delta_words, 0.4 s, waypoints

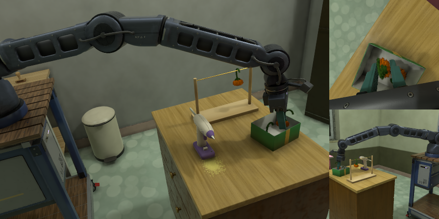R 325 523 717, 19 98 -9, -42 0 -91, 25. Camera 1308, -7 50 86, 99 13 0

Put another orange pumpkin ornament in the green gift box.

R down 42 tipaway 0 open 17
